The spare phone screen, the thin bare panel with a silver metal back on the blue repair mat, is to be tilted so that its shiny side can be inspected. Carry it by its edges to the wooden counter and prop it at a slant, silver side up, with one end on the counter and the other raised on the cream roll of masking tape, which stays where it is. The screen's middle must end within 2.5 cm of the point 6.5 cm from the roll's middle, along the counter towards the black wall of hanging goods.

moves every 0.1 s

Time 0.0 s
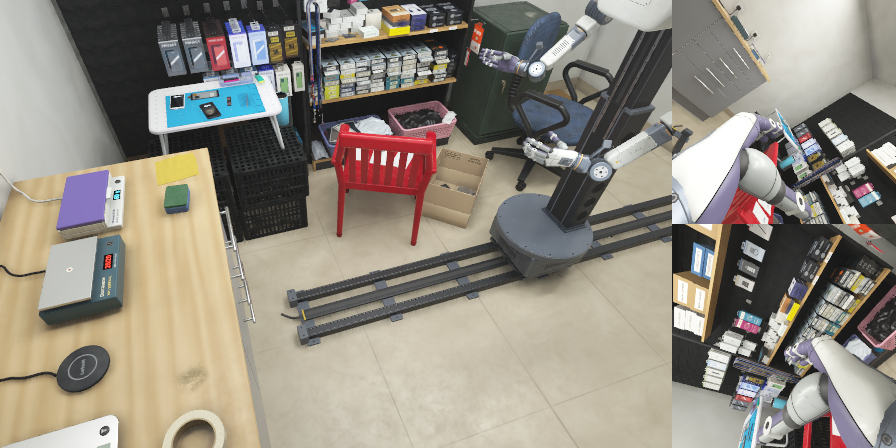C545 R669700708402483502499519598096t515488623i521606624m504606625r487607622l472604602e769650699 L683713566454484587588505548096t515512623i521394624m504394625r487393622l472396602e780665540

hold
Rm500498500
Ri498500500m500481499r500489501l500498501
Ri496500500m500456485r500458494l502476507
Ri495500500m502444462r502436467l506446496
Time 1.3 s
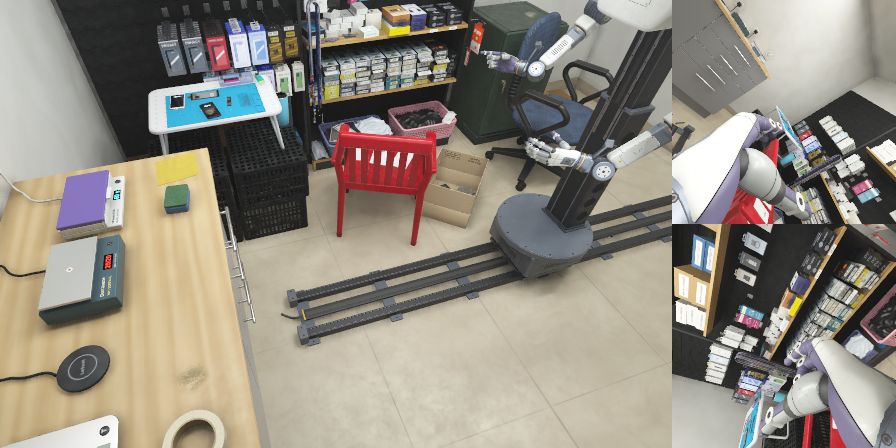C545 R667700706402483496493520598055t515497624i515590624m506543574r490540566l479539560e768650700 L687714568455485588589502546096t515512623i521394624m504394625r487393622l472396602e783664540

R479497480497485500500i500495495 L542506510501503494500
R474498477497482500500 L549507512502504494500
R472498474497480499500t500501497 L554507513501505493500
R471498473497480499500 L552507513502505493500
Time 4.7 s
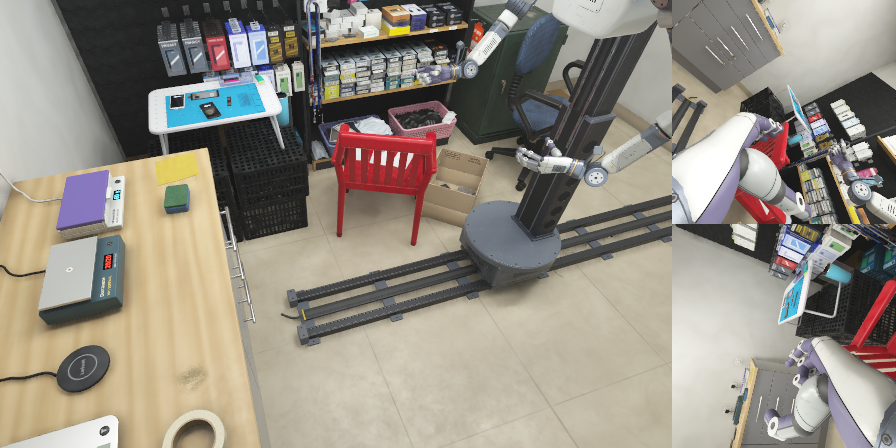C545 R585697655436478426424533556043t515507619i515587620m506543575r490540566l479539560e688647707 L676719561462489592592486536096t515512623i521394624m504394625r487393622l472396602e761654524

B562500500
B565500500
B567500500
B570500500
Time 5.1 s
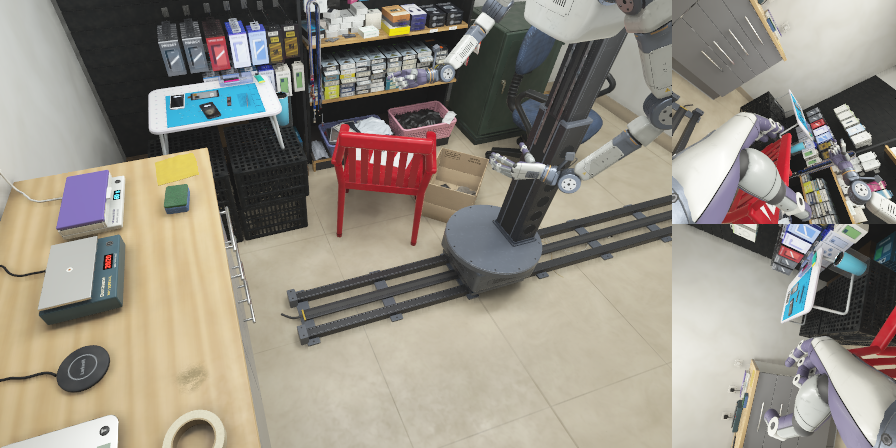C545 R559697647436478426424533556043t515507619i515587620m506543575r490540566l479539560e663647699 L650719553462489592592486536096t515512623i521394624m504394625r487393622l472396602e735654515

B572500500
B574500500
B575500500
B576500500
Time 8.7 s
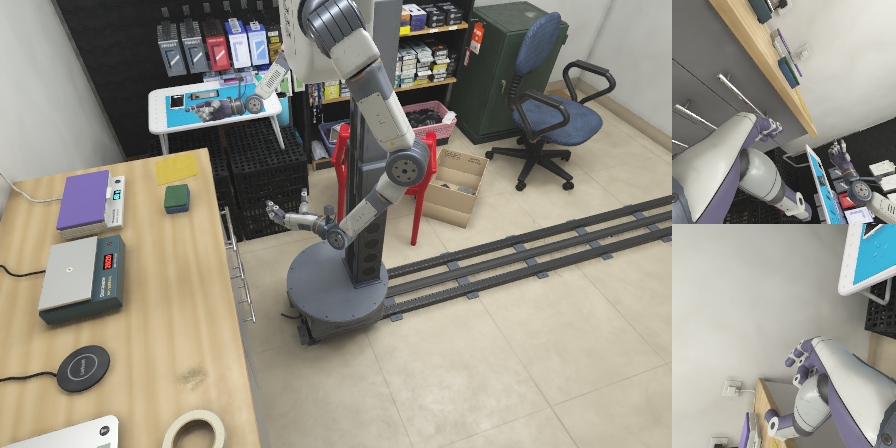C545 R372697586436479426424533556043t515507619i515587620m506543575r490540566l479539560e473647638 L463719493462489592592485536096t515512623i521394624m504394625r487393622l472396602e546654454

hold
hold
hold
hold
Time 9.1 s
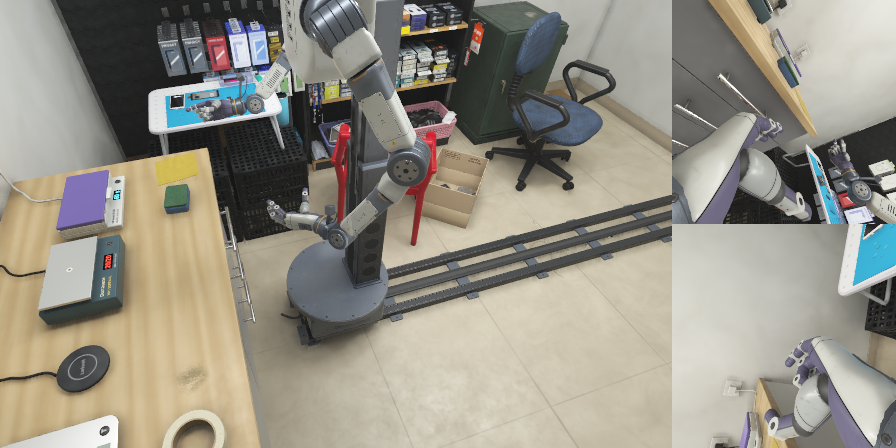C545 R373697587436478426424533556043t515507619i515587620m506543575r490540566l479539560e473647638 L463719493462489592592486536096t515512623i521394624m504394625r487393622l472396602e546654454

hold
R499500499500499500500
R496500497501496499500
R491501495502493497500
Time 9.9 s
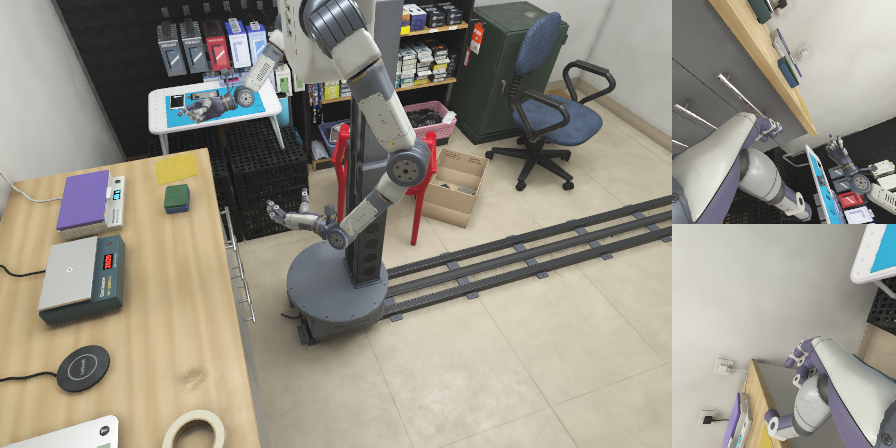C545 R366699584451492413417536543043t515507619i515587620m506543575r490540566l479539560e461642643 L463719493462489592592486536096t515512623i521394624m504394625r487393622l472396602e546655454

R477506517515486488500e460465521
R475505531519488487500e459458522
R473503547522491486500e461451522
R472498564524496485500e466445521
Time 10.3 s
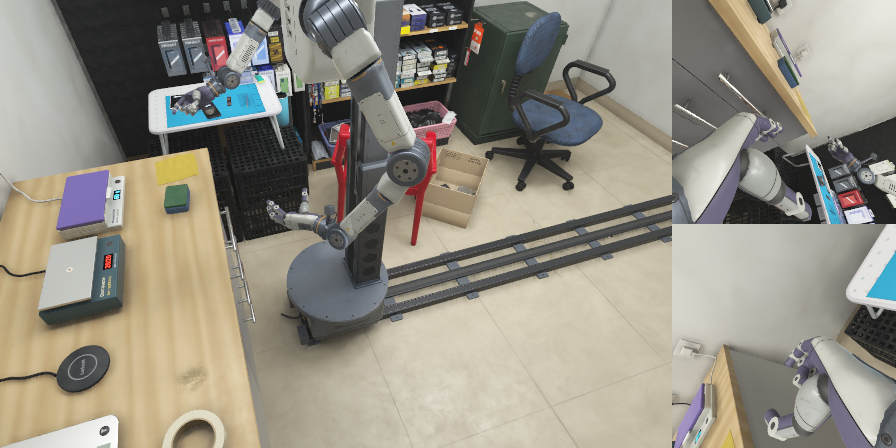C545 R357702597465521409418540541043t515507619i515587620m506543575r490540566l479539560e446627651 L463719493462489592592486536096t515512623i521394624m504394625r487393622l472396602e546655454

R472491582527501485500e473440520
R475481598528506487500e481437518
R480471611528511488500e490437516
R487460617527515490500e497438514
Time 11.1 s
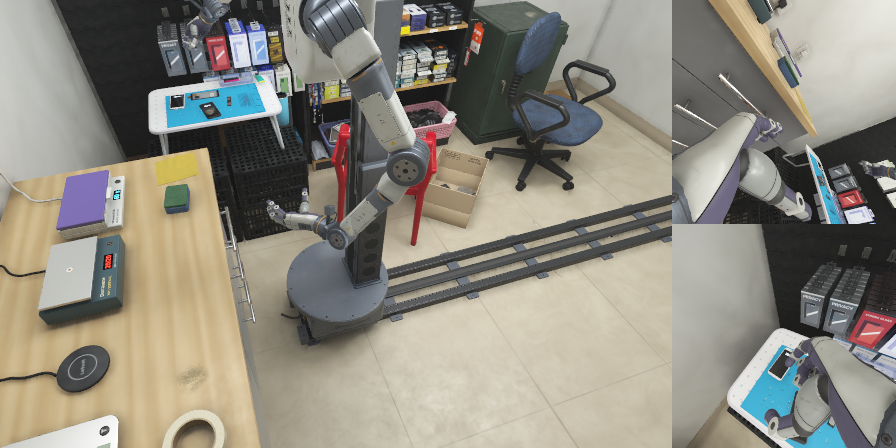C545 R349676682454579460452516586043t515507619i515587620m506543575r490540566l479539560e440581662 L463719493462489592592486536096t515512623i521394624m504394625r487393622l472396602e546654454

R522448584515520499500
R523457567512516500500
R519467550509512500500
R513480531506508500500
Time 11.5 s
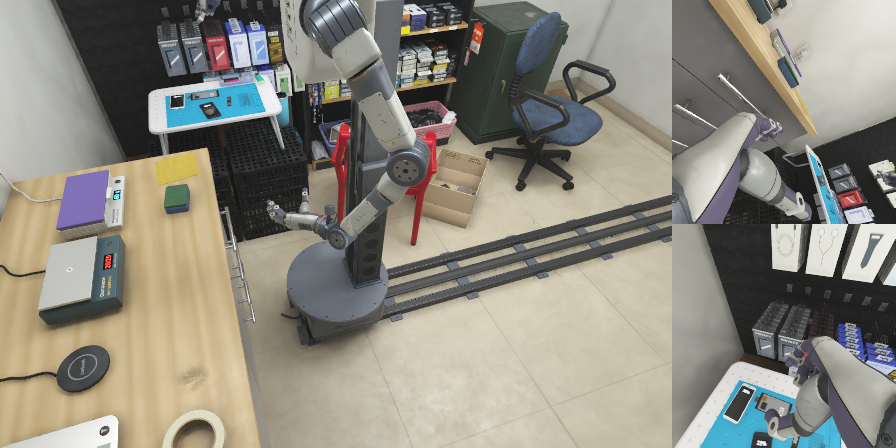C545 R357660707448583482470502595043t515507619i515587620m506543575r490540566l479539560e447570663 L463719493462489592592486536096t515512623i521394624m504394625r487393622l472396602e546654454

R506490514
hold
R499500500
hold
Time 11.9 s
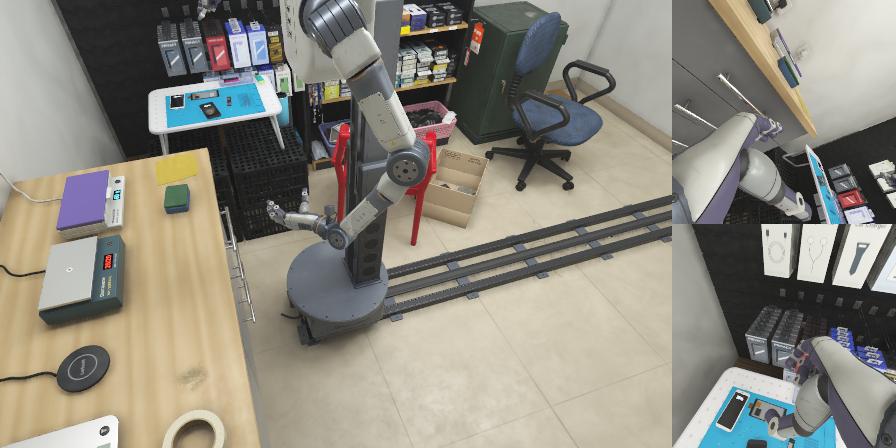C545 R358658710448584484472501596043t515507619i515587620m506543575r490540566l479539560e448568663 L463719493462489592592486536096t515512623i521394624m504394625r487393622l472396602e546654454

hold
hold
R500503500 L500503500
R500507500e503509501 L500507500e500507500
R500512500e503514501 L500511500e501512500
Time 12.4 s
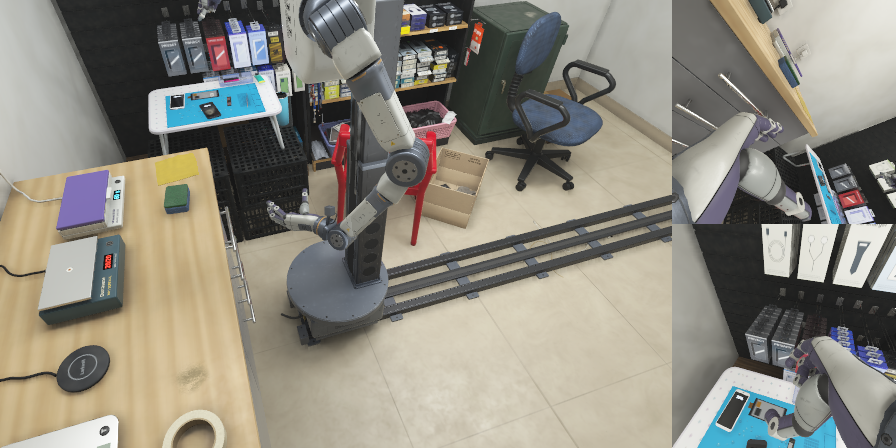C545 R358660710448584484472501596043t515507619i515587620m506543575r490540566l479539560e448570663 L463720493462489592592486536096t515512623i521394624m504394625r487393622l472396602e545655454

R500516499e502517500 L500516500e502517499
R501519500e500519500 L500519500e501520499
R500524500e500523500 L500524500e499524500
R500527500e500527501 L500527500e497526501
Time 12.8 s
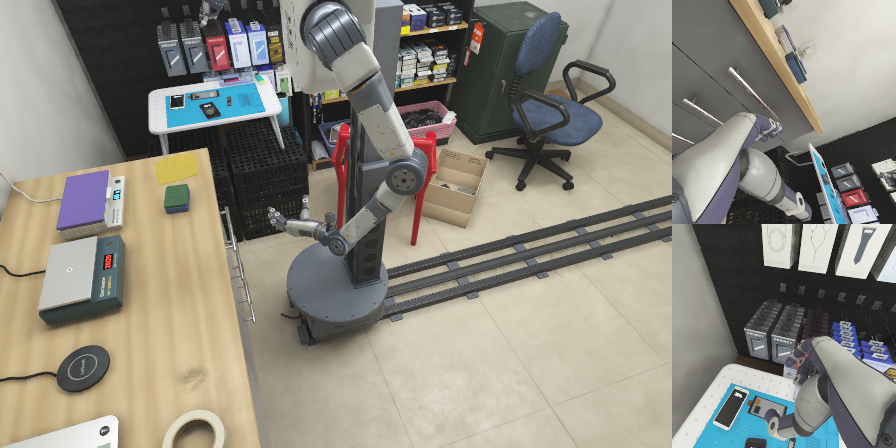C545 R358667710448584484472501596043t515507619i515587620m506543575r490540566l479539560e448577663 L463727493462489592592486536096t515512623i521394624m504394625r487393622l472396602e545663454

R500529500e500528501 L500529500e496526502
R500527500e500526501 L500527500e497525502
R500525500e500524500 L500524500e499524501
R500523500e500523500 L500523500e500523500
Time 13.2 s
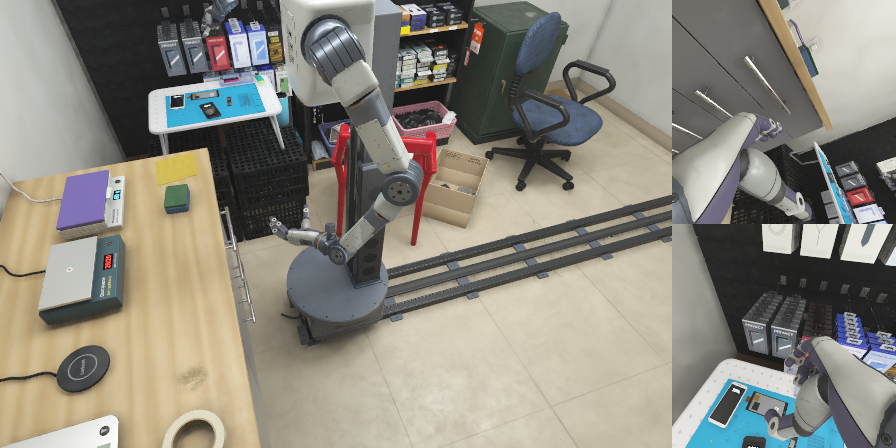C545 R358678710448584484472501596043t515507619i515587620m506543575r490540566l479539560e448588663 L463738493462489592592486536096t515512623i521394624m504394625r487393622l472396602e544673455

R500522500e500522500 L500522500e501522499
R500522500e500522500 L500522500e500522499
R500522500e500522500 L500522500e501522500
R500522500e500522500 L500522500e501522500
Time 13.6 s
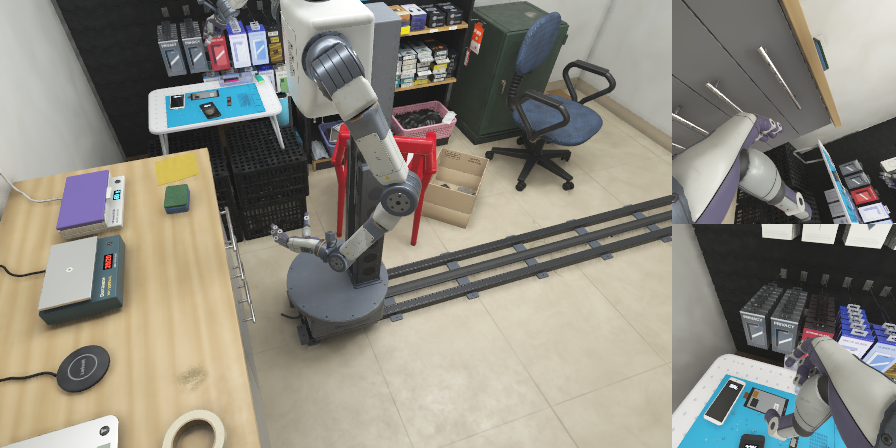C545 R358686710448584484472501596043t515507619i515587620m506543575r490540566l479539560e448597663 L463747493462489592592486536096t515512623i521394624m504394625r487393622l472396602e544681455

R500523500e500523500 L500523500e500523500
R500522500e500523500 L500523500e500523500
R500522500e500522500 L500522500e501523499
R500523500e500523500 L500523500e501523500
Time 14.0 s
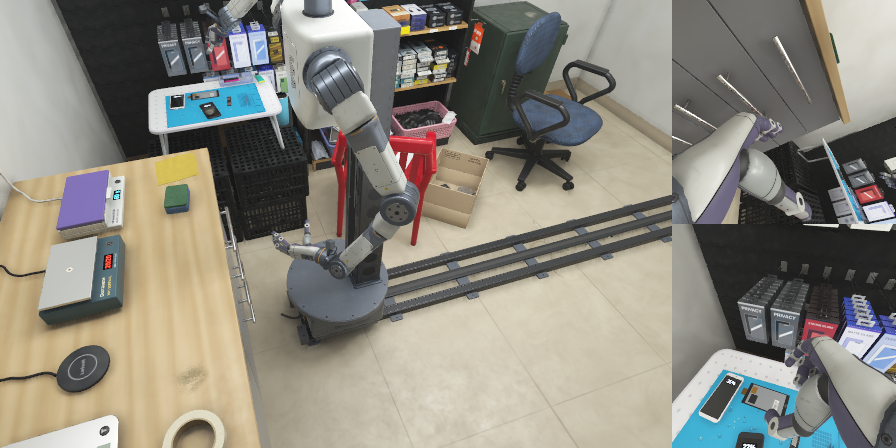C545 R358695710448584484472501596043t515507619i515587620m506543575r490540566l479539560e448605663 L463756493462489592592486536096t515512623i521394624m504394625r487393622l472396602e544690455

R500523500e500523500 L500523500e501523500
R500524500e500524500 L500524500e499524500
R500523500e500523500 L500523500e500523500
R500524500e500524500 L500523500e500523500
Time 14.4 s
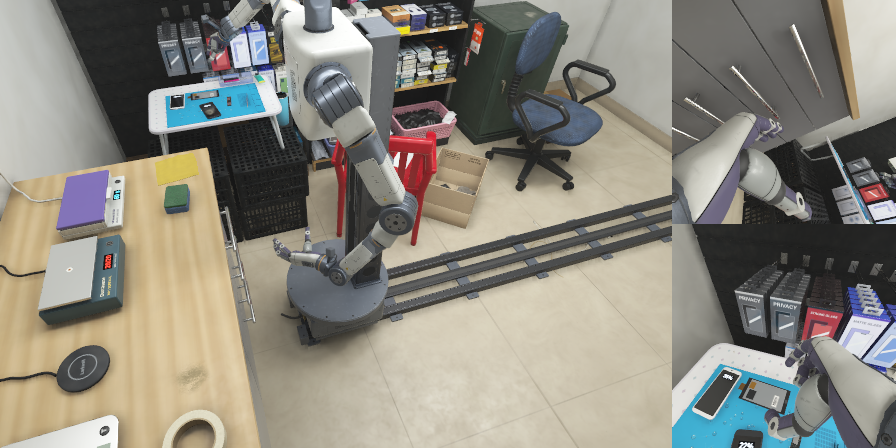C545 R358704710448584484472501596043t515507619i515587620m506543575r490540566l479539560e448614663 L463765493462489592592486536096t515512623i521394624m504394625r487393622l472396602e544699455

R500523500e500523500 L500523500e501523500
R500523500e500523500 L500523500e501523500
R500523500e500523500 L500523500e501523500
R500524500e500524500 L500524500e499524500
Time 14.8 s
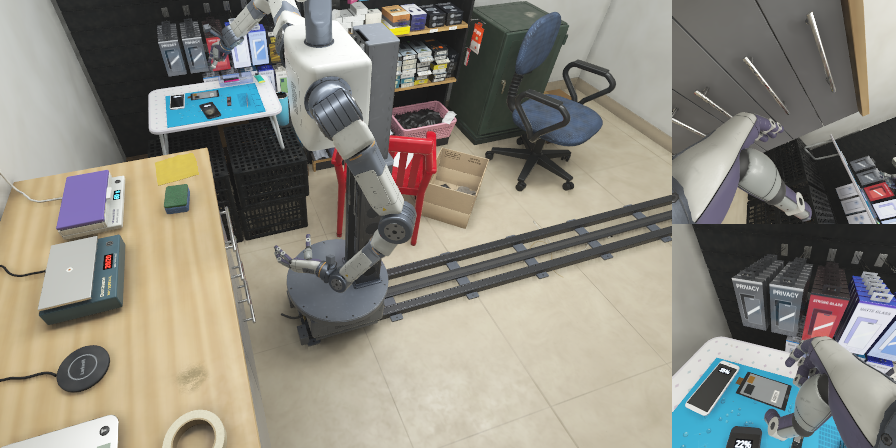C545 R358713710448584484472501596043t515507619i515587620m506543575r490540566l479539560e448623663 L463774493462489592592486536096t515512623i521394624m504394625r487393622l472396602e544708455

R500523500e500524500 L500524500e500523500
R500523500e500523500 L500523500e500523500
R500522500e500523500 L500522500e500523500
R500523500e500523500 L500523500e500523500
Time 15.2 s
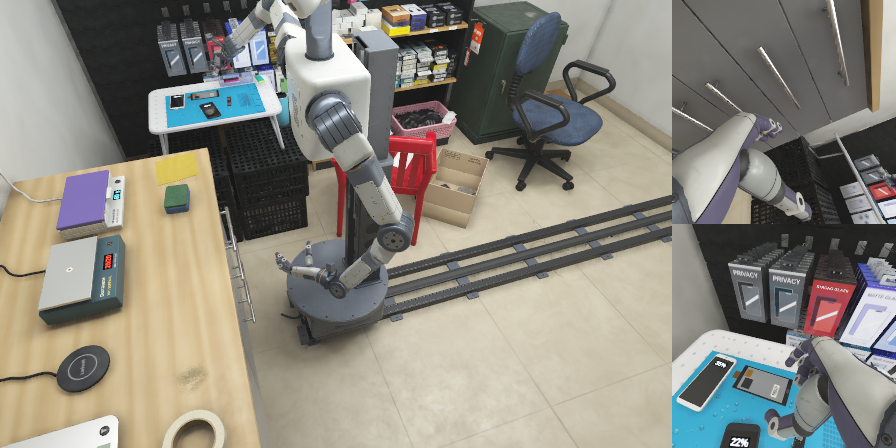C545 R358722710448584484472501596043t515507619i515587620m506543575r490540566l479539560e448633663 L463783493462489592592486536096t515512623i521394624m504394625r487393622l472396602e544717455

R500523500e500523500 L500523500e500523500
R500523500e500523500 L500523500e500523500
R500521500e500521500 L500520500e502521499
R500517500e501518499 L500517500e505519498
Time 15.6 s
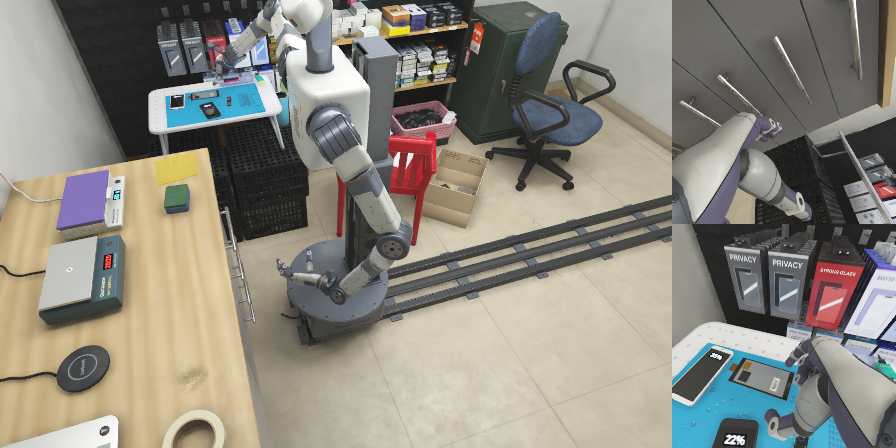C545 R358731710448584484472501596043t515507619i515587620m506543575r490540566l479539560e448641663 L463791493462489592592486536096t515512623i521394624m504394625r487393622l472396602e544726455

R500512500e501513499 L500512500e505515498
R500507500 L500508500e503509499
hold
hold
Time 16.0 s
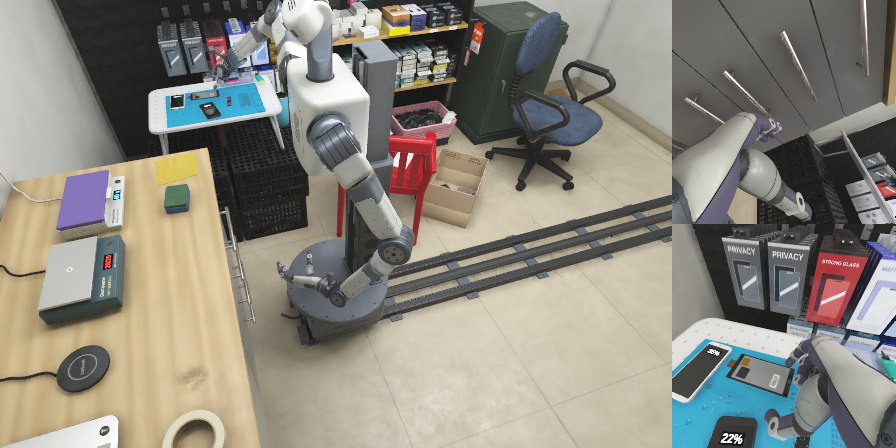C545 R358734710448584484472501596043t515507619i515587620m506543575r490540566l479539560e448645663 L463795493462489592592486536096t515512623i521394624m504394625r487393622l472396602e546730454

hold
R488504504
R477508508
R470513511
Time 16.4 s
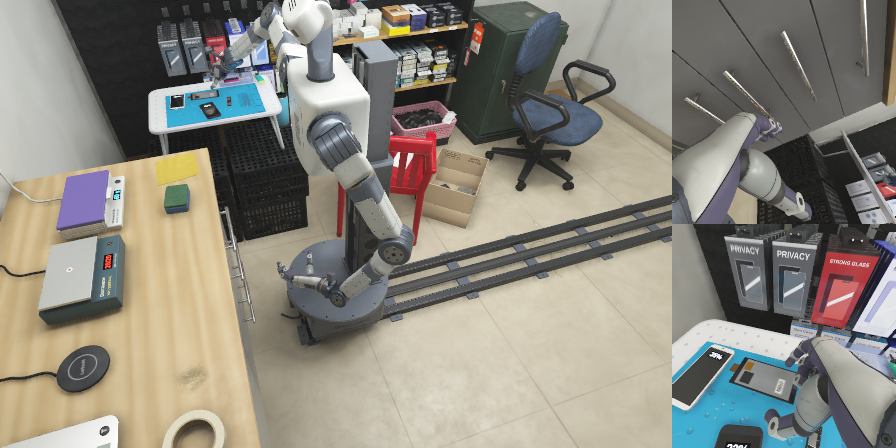C545 R353736711448584484472501596043t515507619i515587620m506543575r490540566l479539560e444647662 L463795493462489592592486536096t515512623i521394624m504394625r487393622l472396602e546730454

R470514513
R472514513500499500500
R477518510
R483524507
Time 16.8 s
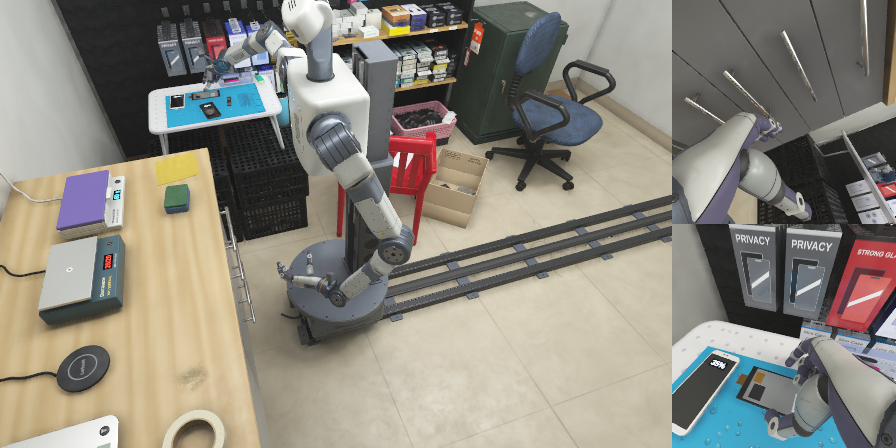C545 R343742715448584483471502596043t515507619i515587620m506543575r490540566l479539560e438664661 L463795493462489592592486536096t515512623i521394624m504394625r487393622l472396602e546730454

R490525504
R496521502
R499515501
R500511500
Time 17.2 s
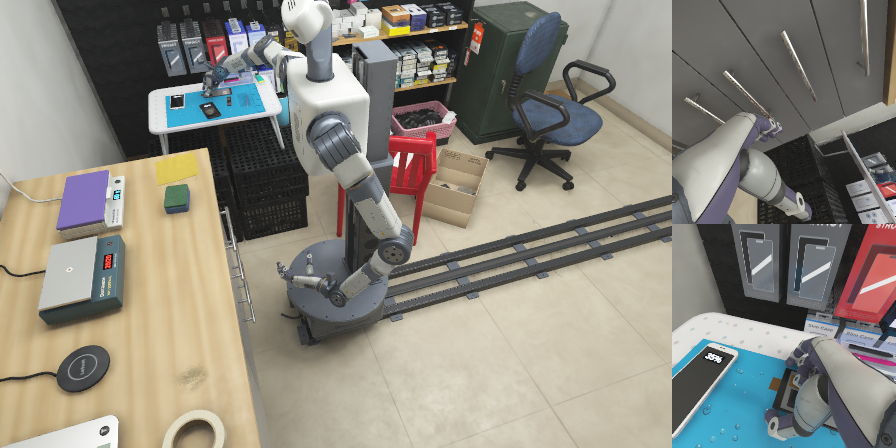C545 R341750716448584483471501596043t515507619i515587620m506543575r490540566l479539560e435675658 L463795493462489592592486536096t515512623i521394624m504394625r487393622l472396602e546730454

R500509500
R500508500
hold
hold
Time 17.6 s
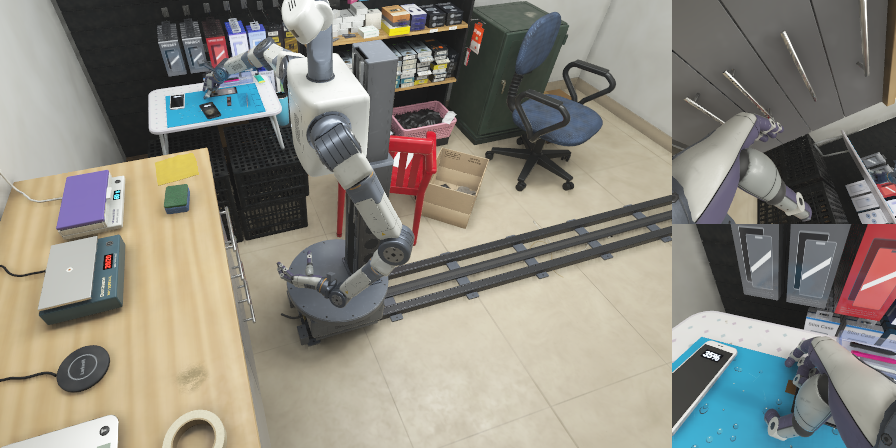C545 R341751716448584484471500596043t515507619i515586620m506543575r490540566l479539560e435677658 L463795493462489592592486536096t515512623i521394624m504394625r487393622l472396602e546730454

hold
R502498500
R505493501i499502500
R513489506499499500500 L500500500
R521490510
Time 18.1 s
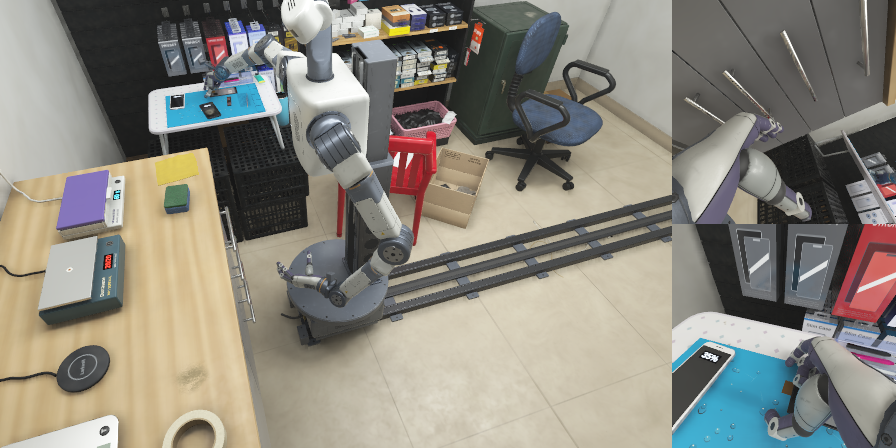C545 R343749717448584483471501596044t515507619i515587620m506543575r490540566l479539560e437674659 L463795493462489592592486536096t515512623i521394624m504394625r487393622l472396602e546730454

R526495512500499500500
R525501511
R518507508
R511509505
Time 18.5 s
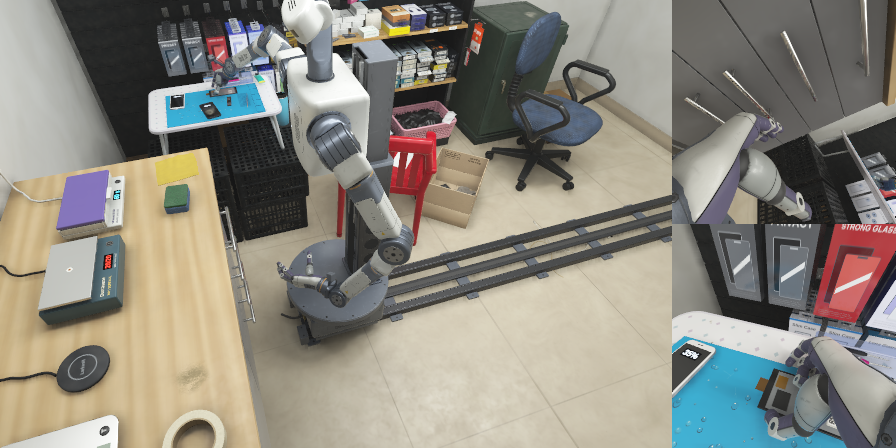C545 R352749721448584483470501595044t515507619i515587620m506543575r490540566l479539560e440668661 L463795493462489592592486536096t515512623i521394624m504394625r487393622l472396602e546730454

R504509502
R501508500
hold
Ri501500500
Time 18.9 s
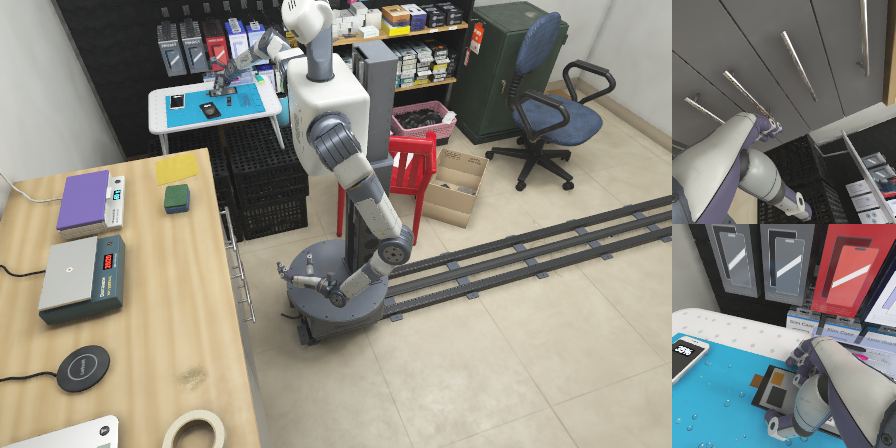C545 R353751722448584483470501595044t515507619i515587620m506543575r490540566l479539560e440670661 L463795493462489592592486536096t515512623i521394624m504394625r487393622l472396602e546730454

hold
hold
R500505499t500505494i500494493
R500508499500500500500t500505493
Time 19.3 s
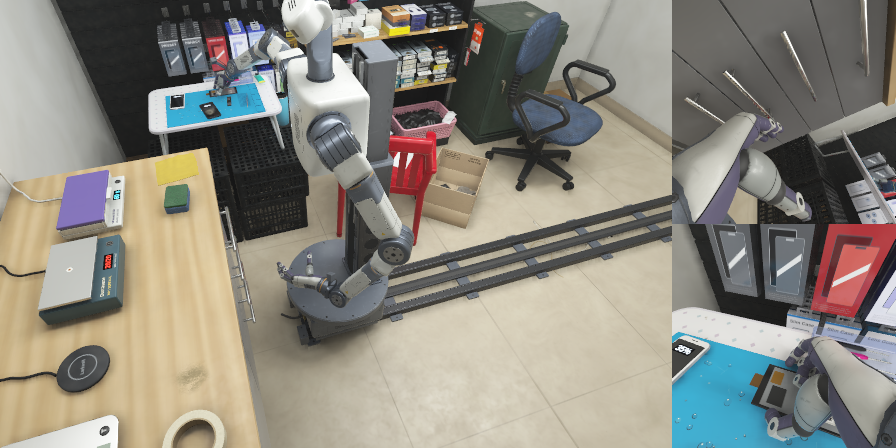C545 R353752722448584483470501595039t516509616i516583616m506543575r490540566l479539560e440670661 L463795493462489592592486536096t515512623i521394624m504394625r487393622l472396602e546730454

R500508499t499505492i499495492
R500505500t499503500i500498500m500500499
Rt499507500i500493499m500500497r500501498l500500498
R501503501t500512500i501489499r500500497l500500497
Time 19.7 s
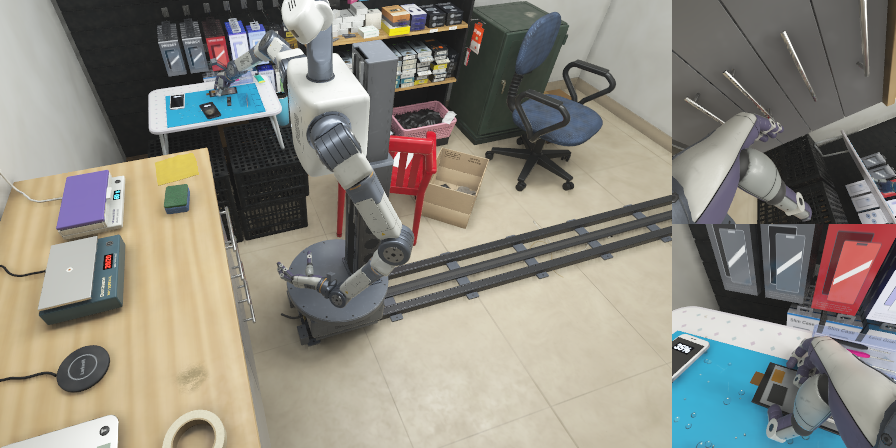C545 R353753722448584483470500595036t516511613i515581613m506544573r490540565l479539559e440672661 L463795493462489592592486536096t515512623i521394624m504394625r487393622l472396602e546730454

Ri501489497m500500497
Rt499513498i501488497m500500497r500500497l501500497
Rm500500497r500500497
Rt499513498m500500497l501501498
Rm501500497r500500497l500500498
hold
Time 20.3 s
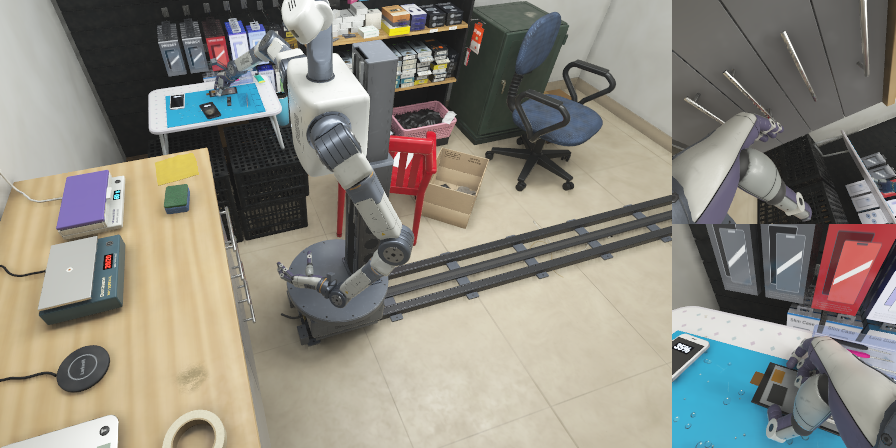C545 R353753722448584483470500595036t516511613i515581613m506544567r490540560l479540554e440672661 L463795493462489592592486536096t515512623i521394624m504394625r487393622l472396602e546730454

Rm500500497r500501497l500500498
R500503500
R498502499m500500497r500501498l500501498
R495501498
R490501496
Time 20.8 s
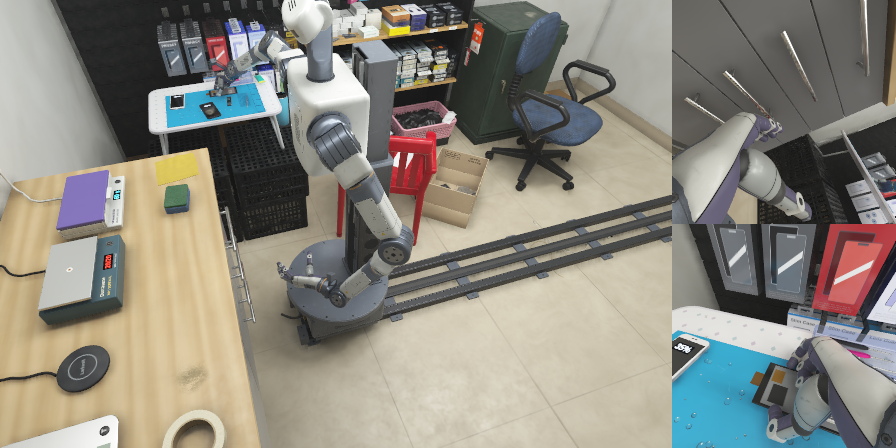C545 R353753722448584483470501595036t516511613i515581613m507544564r490541557l479540552e440672661 L463795493462489592592486536096t515512623i521394624m504394625r487393622l472396602e546730454

R484501494m500501499r500501499l500501499
R481501493
R482501493
R484502495r499501499l500501500
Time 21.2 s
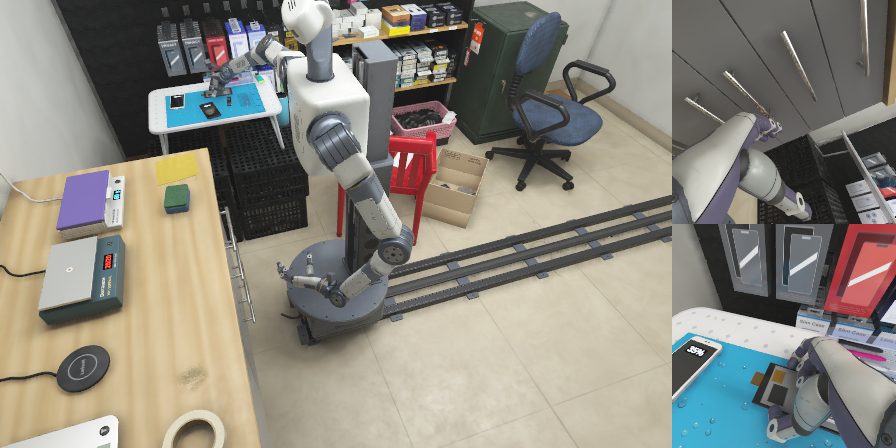C545 R346753719448584483470501595037t516511613i515581613m507545563r490542557l478541551e437675659 L463795493462489592592486536096t515512623i521394624m504394625r487393622l472396602e546730454

R489503496
R493504498
R496504499t500507499i501494499
R498503499t500500501i500499500r501500500l500499500
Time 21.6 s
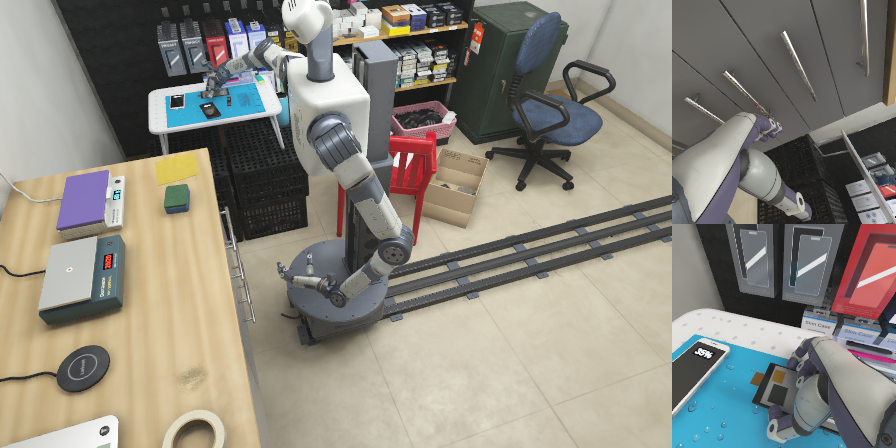C545 R343753718448584483470501595037t515511613i515581613m507545563r490542556l478542551e435678658 L463795493462489592592486536096t515512623i521394624m504394625r487393622l472396602e546730454

Rt500498504i500502504
Rt500495507i500503506
Rt500493510i500510513m500499503r500499502l501500501
Rt495492509i500510511m500500506r500497503l501499503
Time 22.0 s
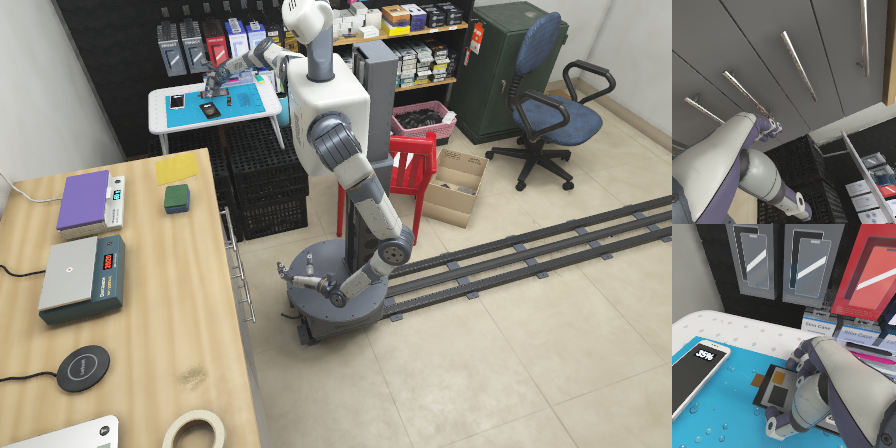C545 R343751718447583484470500596040t517508619i515582620m507544564r491542556l478541551e435677658 L463795493462489592592486536096t515512623i521394624m504394625r487393622l472396602e546730454

R499508499t497496505i500510507m500498507r499498506
Rt499499502i500508502m500500506l501498506
Rt499500500i500505500m500500506r500500507l500499506
Rt498507500i500497500m500501503r500501504l500499504
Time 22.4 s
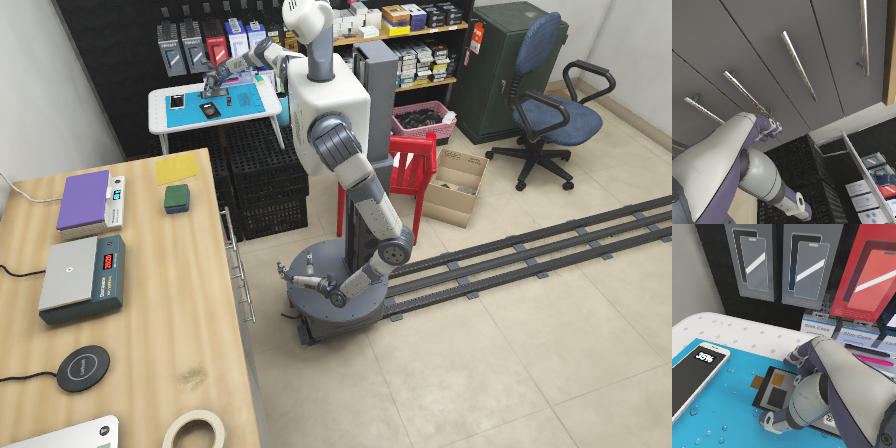C545 R343751719447583483470501596050t519503625i516592627m507543572r490540563l479539557e435677658 L463795493462489592592486536096t515512623i521394624m504394625r487393622l472396602e546730454

Rt496513500i499489500m500500499r500501499l500501499
Rt497518499i500483499m500500497r500500497
Rt497518499m500500497r500500497l501501497
R499509498t496515498m500500497r500500497l501501498
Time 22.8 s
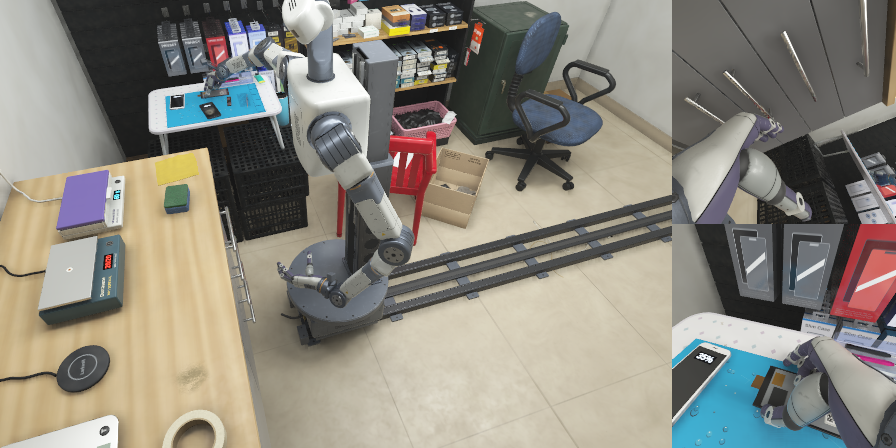C545 R343751719447583484471500596038t521513624i516589626m507544570r490540562l479540556e435677658 L463795493462489592592486536096t515512623i521394624m504394625r487393622l472396602e546730454

R500508497t496509498m500500497l501501498
R500506497t496505497i500489500m500500497r500500497l500500498
R500503497t496499498i500491500m500500497r500501497l500500498
R501499497t496495499i499493500m500500497l500500498
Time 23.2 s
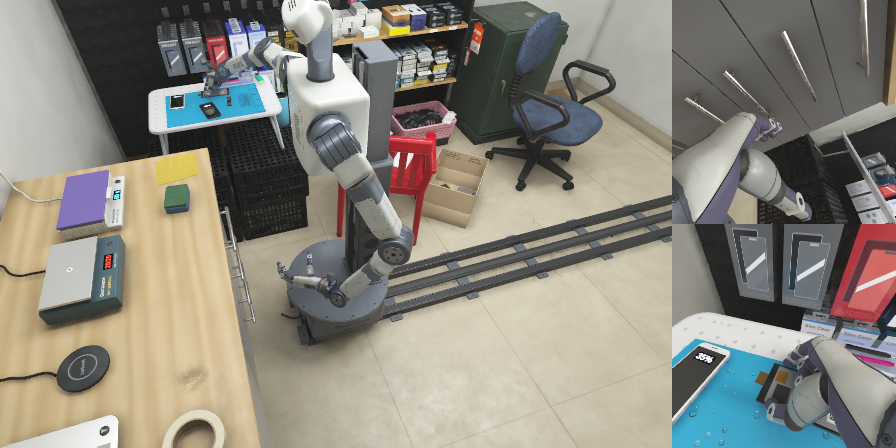C545 R343751719447584484471500596033t519519622i516590626m507544567r490541559l479540554e435676658 L463795493462489592592486536096t515512623i521394624m504394625r487393622l472396602e546730454

R504495498t496490500i499501500m500500497r500501498l500501498
R510491501t497490501m500501500r500501500l500501500
R516490504t499489501m500500509r500499507l500498506
R521491507t500493502i500500499l500499505
